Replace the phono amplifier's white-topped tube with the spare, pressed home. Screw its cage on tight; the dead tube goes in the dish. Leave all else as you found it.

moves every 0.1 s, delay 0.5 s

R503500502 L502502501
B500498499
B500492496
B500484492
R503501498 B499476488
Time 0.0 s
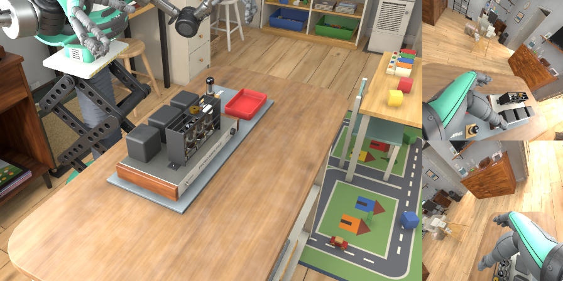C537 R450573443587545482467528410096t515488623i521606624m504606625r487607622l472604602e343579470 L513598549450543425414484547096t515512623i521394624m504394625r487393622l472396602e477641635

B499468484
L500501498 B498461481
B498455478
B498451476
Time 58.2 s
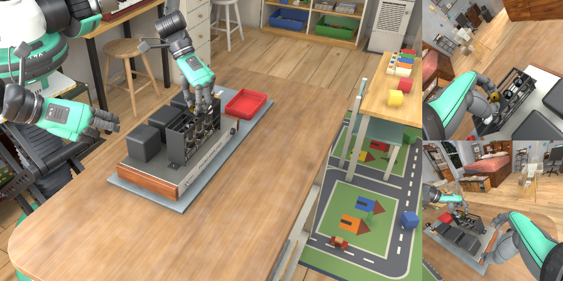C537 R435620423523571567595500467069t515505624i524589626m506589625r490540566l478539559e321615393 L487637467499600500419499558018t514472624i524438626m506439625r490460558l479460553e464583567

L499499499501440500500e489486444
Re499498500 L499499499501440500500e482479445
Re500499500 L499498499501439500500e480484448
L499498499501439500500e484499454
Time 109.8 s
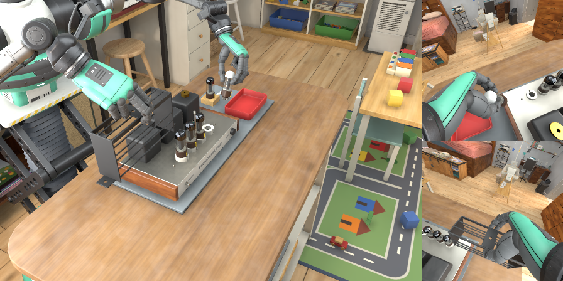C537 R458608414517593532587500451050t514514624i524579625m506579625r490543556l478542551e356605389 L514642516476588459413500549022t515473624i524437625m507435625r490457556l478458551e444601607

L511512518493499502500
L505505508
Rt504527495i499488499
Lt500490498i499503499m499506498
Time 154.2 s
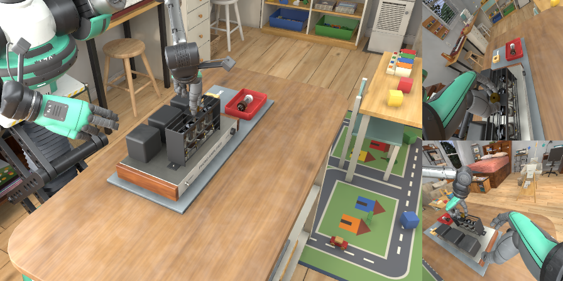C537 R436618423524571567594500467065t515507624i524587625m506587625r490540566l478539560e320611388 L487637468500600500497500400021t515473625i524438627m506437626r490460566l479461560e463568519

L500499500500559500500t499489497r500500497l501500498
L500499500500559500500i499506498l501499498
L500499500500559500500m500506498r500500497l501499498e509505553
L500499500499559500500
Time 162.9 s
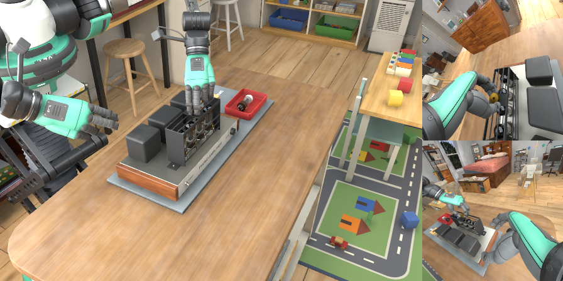C537 R436618423524571567594500467065t515507624i524587625m506587625r490540566l478539560e320610388 L486637467501600501510499599019t515472624i524439625m506438626r490458557l478458551e471586570

hold
Lt499490498i499504499m500506498r500499499
Lt498492498i499503499m500505498r500499500
Lt499494498i500502499m500504498
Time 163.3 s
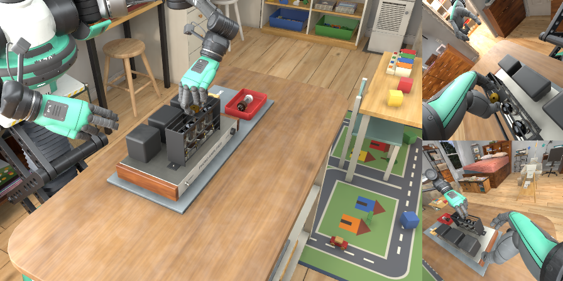C537 R436618423524571567594500467065t515507624i524587625m506587625r490540566l478539560e320610388 L486637467500600500577500563019t515472624i524439625m507438626r490458556l478458551e474590554

L500498500t500498500i500501500m500501500
L500497500t501500500i500499500m500499500r500501500
L500497500500499499500t501501500i500499500m500499500
L500498500500495499500t500501500i500498500m500498500
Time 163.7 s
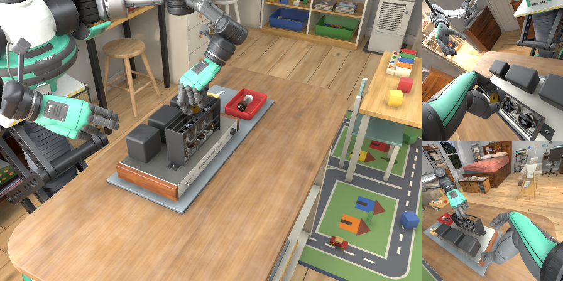C537 R436618423524571567594500467065t515507624i524587625m506587625r490540566l478539560e320610388 L486637467500600500585501553019t515473624i524439625m507438626r490457556l478458551e475591552

L500499500500476500500t500502500i500497500m500498500e497495522
L500499500501456500500t500505500i500493500m500494500r500500502l500501501
L500499501500444500500t500504500m500494499
L500499500500443499500t500501500i500495500r500501506l501502505
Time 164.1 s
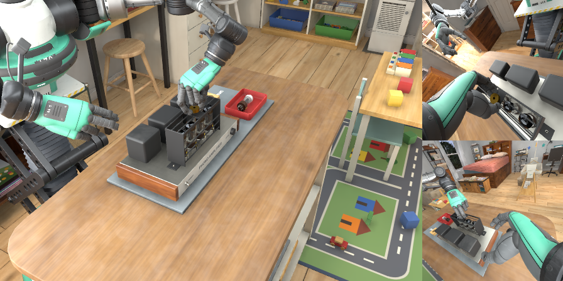C537 R436618423524571567594500467065t515507624i524587625m506587625r490540566l478539560e320610388 L486637467500600500585500553022t515474625i524438625m507437627r490458556l478458551e475590552

L500499500499445500500t500498500r500501504l501501503e489488530
L499499499499449500500t500498500l501501506
L499499499499451500500r500500502
L500499499500452499500l500501504
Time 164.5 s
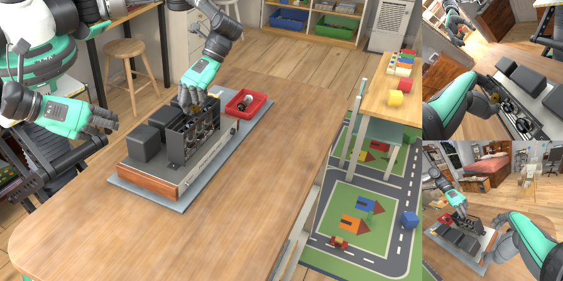C537 R436618422523570567594500467065t515507624i524587625m506587625r490540566l478539560e320610388 L486636467500600501558499582029t515477625i524433625m507433626r490458557l478459551e473588564

L501499499500450499500r500500502l500500502
L500500500500447500500r500500502e507496480
L500500500500443500500
L501500500500442500500r500500502e509488457
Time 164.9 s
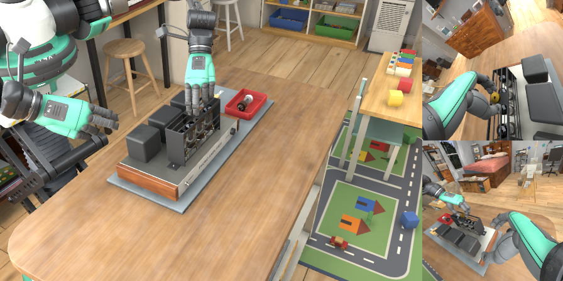C537 R436618423524571567594500467065t515507624i524587625m506587625r490540566l478539560e320611388 L486637467500600501479499598032t515477625i524430625m507429626r490459562l479461557e469584574

L501499499501441499500
L500499500501441499500r500501501e504483443
L499500500502441500500
L500500501502441500500e497489446
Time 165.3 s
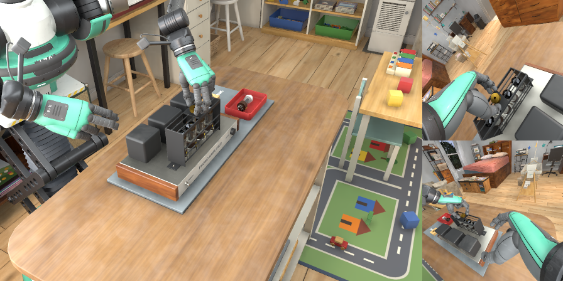C537 R436618423524571567594500467065t515507624i524587625m506587625r490540566l478539560e320610388 L486636467499600500426500567032t515477625i524430625m507429626r490459564l478461559e471581568

L499501501502442501500e491483448
L499500501501442500500e484475448
L499499501501441500500e483481453
L499498501501441500500e486492462
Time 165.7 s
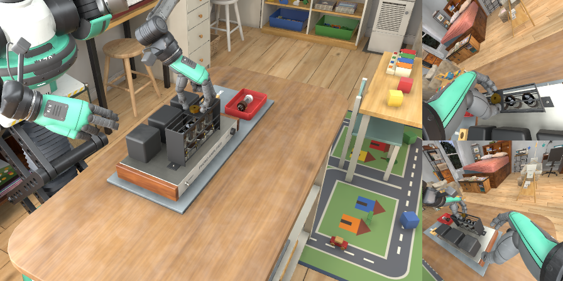C537 R436618423524571567594500467065t515507624i524587625m506587625r490540566l478539560e320611388 L487636467500600499400500493032t515477625i524430625m507429626r490460566l479461559e472576547

L499499500500447501500e489498469
L500499500500462500500
L500499501500479500500
L500500501500491501500
